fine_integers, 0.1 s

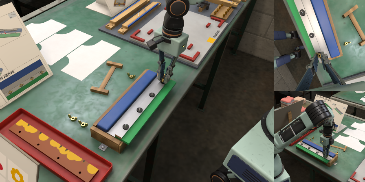R 451 16 914, 0 1 -100, 98 20 0, 14. Base. Camera 11 571 1520, 51 -49 -70, -65 -75 5
45128,1644,91409,-19806,-24321,-78,1398,0,0,0

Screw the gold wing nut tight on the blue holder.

45174,1740,91419,-25218,-18723,32,0,-1,11,1
